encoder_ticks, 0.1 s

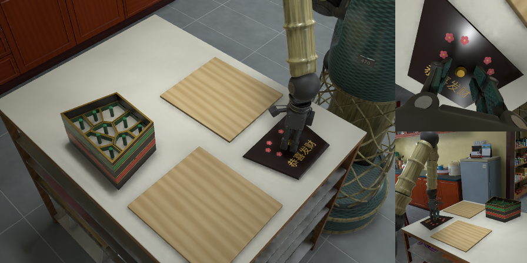R joints 144 7 25 126 -42 -30 128, 563 -71 43, -1 0 -100, -96 -29 1, 52. Torso joints 568. Base. Camera 1444 212 1049, -54 -40 -74, -60 80 0
3692,2132,2331,3485,1570,1704,3508,52,568,0,0,2048

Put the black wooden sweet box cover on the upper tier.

3684,2126,2327,3485,1564,1715,3512,52,568,0,0,2048
